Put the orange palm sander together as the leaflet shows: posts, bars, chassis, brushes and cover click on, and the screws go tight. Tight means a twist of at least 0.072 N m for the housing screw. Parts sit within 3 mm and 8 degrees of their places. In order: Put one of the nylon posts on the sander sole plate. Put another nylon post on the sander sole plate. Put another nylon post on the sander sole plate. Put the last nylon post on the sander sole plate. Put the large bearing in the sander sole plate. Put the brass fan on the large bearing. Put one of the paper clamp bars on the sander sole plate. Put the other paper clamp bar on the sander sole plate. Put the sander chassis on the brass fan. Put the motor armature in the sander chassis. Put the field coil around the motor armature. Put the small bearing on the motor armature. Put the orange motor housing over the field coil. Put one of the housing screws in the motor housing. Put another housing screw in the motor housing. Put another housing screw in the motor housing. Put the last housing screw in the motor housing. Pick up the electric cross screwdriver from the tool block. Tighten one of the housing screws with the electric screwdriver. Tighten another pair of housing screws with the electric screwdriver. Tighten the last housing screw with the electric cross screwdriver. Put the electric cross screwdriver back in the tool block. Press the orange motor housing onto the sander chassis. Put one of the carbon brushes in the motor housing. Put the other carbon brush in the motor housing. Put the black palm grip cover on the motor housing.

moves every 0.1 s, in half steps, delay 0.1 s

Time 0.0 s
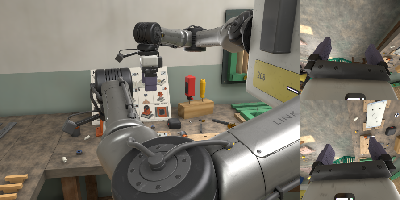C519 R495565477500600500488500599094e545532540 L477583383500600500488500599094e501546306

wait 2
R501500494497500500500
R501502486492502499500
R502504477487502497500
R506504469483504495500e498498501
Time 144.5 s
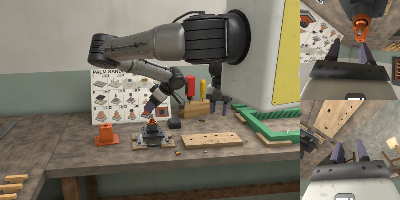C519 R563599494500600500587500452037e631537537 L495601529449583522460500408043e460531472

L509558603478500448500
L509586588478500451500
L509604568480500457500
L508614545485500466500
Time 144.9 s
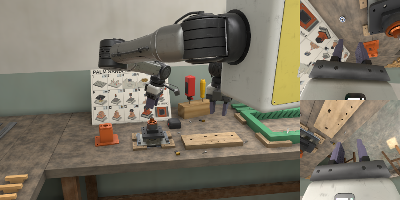C519 R563599494500600500587500452037e631537537 L496617551488599505461500408036e471542479

L506608523490498475500
L503584507494500487500
L500554500499500496500
L499524498
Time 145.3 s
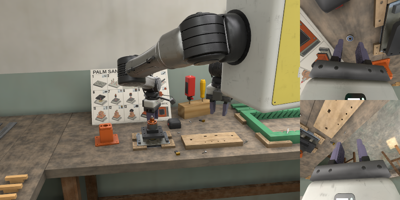C519 R563599494500600500587500452037e631537537 L497633554500600500461500408036e481554482

hold
hold
L500512500
L502522499
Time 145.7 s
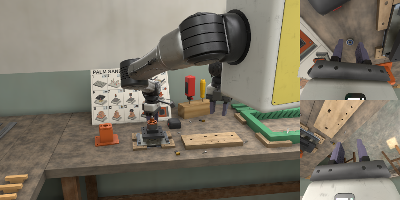C519 R563599494500600500588500452037e631537537 L497635554500600500461500408036e482555482

L502526499
L500520500
L500514500
L501508502500500500464
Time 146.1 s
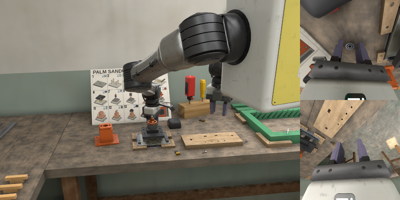C519 R563599494500600500587500452037e631537537 L497640554500600500461500408036e485558482

hold
L500500500
hold
hold
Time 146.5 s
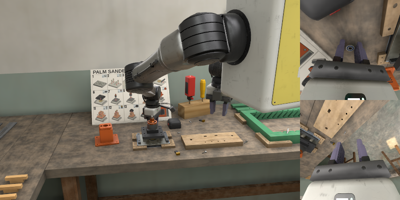C519 R563599494500600500588500452037e631537537 L497641554500600500461500408021e485558482

hold
L500496500
L500474500e483478501
L499446496
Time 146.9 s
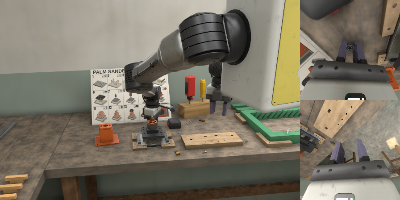C519 R563599494500600500588500452037e631537537 L498640554500600500461500408020e484556482

L498414481500502500500
L498396460
L497392436e408434454
L496402416499502498500e409438442
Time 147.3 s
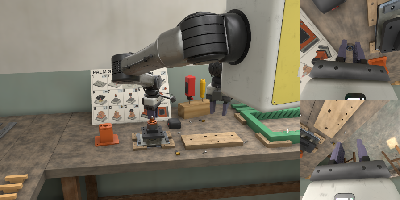C519 R563599494500600500588500452037e631536537 L497621548499600501460501408020e467544475

L496418397e415450430
L497436389e425462424
L496462397497502500500e443474433
L499488416e459490443
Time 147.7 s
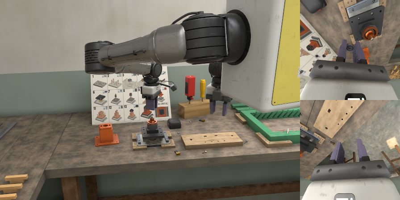C519 R563599494500600500588500452037e631536537 L496604524500600501459501409020e451535460

L501512450e480502470
L500526482
L500522497
L500512500
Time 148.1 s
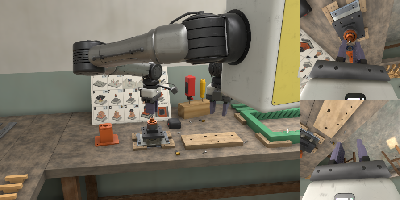C519 R563599494500600500587500452037e631537537 L496607518500600500459500409020e449536456

hold
hold
hold
L500502500
L500504500501500502500
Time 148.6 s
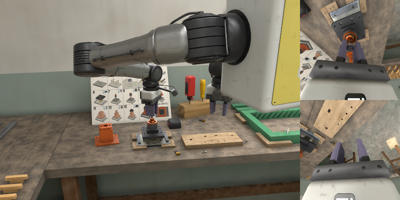C519 R563599494500600500588500452037e631537537 L496608518500600500459500409020e449536456

L502506499
L503506500
L500506500
L498508501
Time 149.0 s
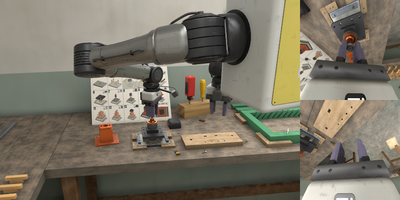C519 R563599494500600500588500452037e631537537 L497609518499600500459500409020e449537456

L500512500
L502516499500498500500
L501526494497484500500
L501532492497476500500
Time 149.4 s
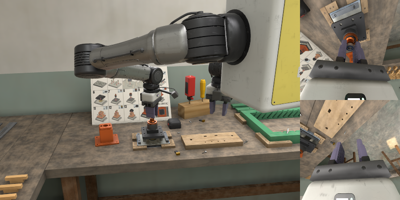C519 R563599495500600500588500452037e631537537 L497611518499600501461500408020e450538457

L500534490497510500500
L498530488497546500500
L500530487497526500500
L504526489497488500500
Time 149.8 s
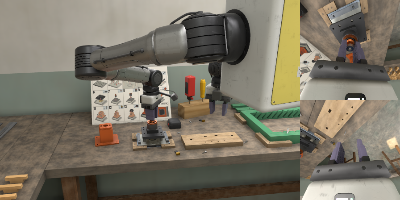C519 R563599495500600500588500452037e631537537 L496613518499600500451500413020e450539456

L505514493498482501500
L503502497
L502500499500498500500
hold
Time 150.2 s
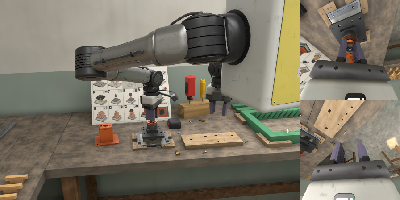C519 R563599494500600500588500452037e631537537 L497613517499600500459499409019e450539456

hold
hold
L500500500500500500512
hold
hold
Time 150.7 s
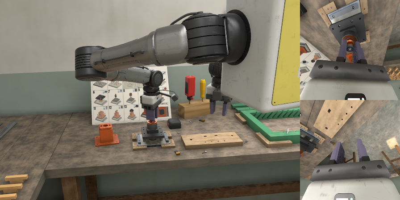C519 R563599494500600500588500452037e631537537 L497613517499600500459500409019e450539456

hold
hold
hold
R503502500500500500486 L500496500
R518512509500502500500 L500480500
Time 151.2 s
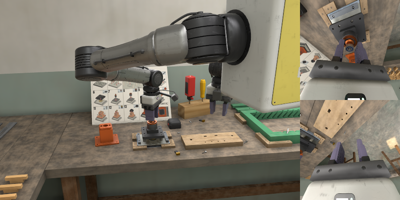C519 R563599494500600500587500452037e631537537 L496613517499600500459500409031e450539456

R538524518500506500500 L496462501500498500540
R565532529500512500500 L477458503500490500540e487472490
R588538539500518500500 L451464504499482498540
R602540546500522500500e620506485 L418476507500472500540
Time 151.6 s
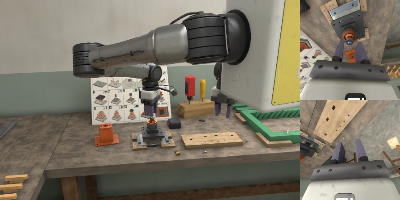C519 R573604499500600500584500446024e647539537 L493605518499600500464500407032e447534453

R603544545500524500500e619502478 L392490510500466500537
R598556544500526500500e610508470 L379502513500462500500
R586570539500526500500e590520465 L379512513500460500500
R564586528502522499500e556534470 L382522511500460500500
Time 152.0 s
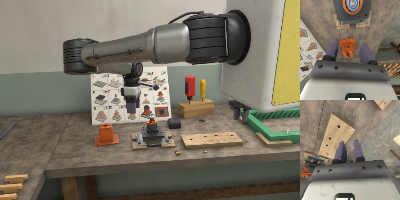C519 R597618510500600500571500430023e670541531 L467604520500600500492500400072e443533446

R539596517502516499500e522544477 L384532509500460500500
R515578506500510500500e501540486 L401546508500466500500
R503552503 L427556508501472502500
R501526502 L461556506501482502500
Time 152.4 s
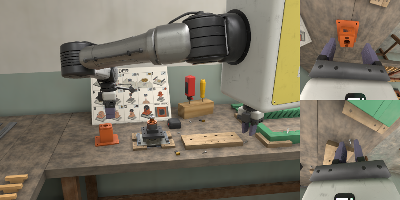C519 R602633512500600500565500424023e673549527 L447612521500600499516499401073e444537446

L488544502
L501526502
L501510502
hold
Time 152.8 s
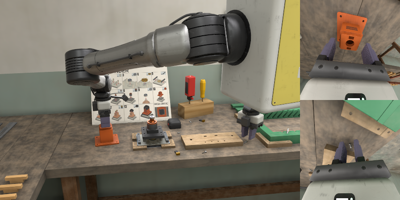C519 R602635512500600500565500424023e672550527 L444620522500600500521500402073e445540447

hold
L502522499
L502544499
L502552499
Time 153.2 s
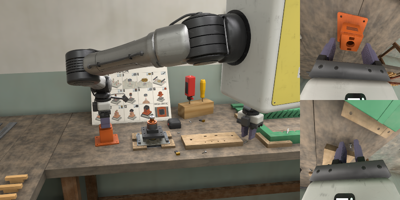C519 R602635512500600500565500424023e672550527 L444623522500600500521500402073e446543448

L501544502
L498528501
L500512500500500500460
L500502500500500500460
